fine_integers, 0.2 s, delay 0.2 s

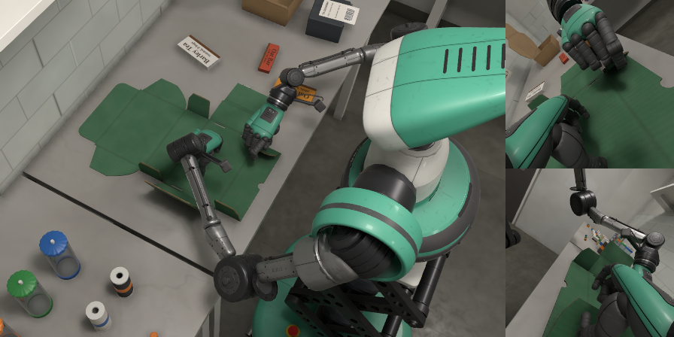R 357 -59 47, 3 38 -93, 7 92 38, 25, tips 17 19 106, 16 74 108, 6 44 74, -10 40 66, -22 39 60. L 470 4 17, 2 0 -100, -1 100 0, 48, tips 14 -3 125, 14 -88 125, 6 -43 73, -10 -41 64, -22 -40 59. Base. Camera 70 706 1321, 19 -48 -85, -89 -46 6
35696,-5911,4680,1223,30686,6002,2494,1650,1897,10639,1635,7425,10752,613,4358,7442,-963,4046,6614,-2158,3896,6022,46968,375,1671,-135,31199,21,4816,1410,-267,12463,1411,-8823,12496,614,-4343,7284,-958,-4052,6445,-2169,-3968,5852,0,0,0

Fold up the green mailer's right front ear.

35843,-4367,3041,1215,30961,4647,2405,1552,1992,10642,1621,7434,10754,613,4340,7491,-968,4074,6621,-2125,3827,5973,46813,638,159,-157,31319,582,4973,1461,-275,12473,1489,-9084,12571,616,-4344,7295,-960,-4056,6410,-2153,-3969,5863,-2,-1,0
